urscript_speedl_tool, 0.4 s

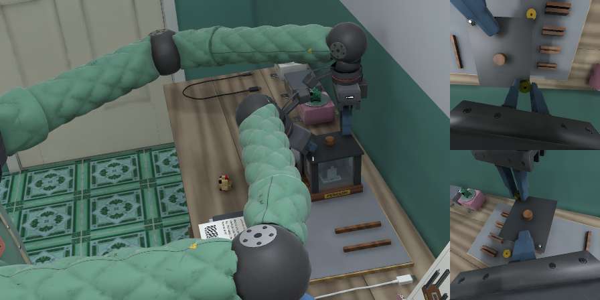R 115 814 1247, 54 70 46, 65 0 -76, 0. L 204 813 1320, -1 100 0, 1 0 100, 22. Camera 1732, -5 54 84, 100 9 0

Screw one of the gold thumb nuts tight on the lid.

speedl(in_tool([0.000, 0.000, 0.000, 0.00, 0.00, 0.00]), a=5) # right
rq_move(254) # right
speedl(in_tool([-0.001, -0.002, 0.000, 0.00, -0.01, 0.78]), a=5) # left
rq_move(214) # left
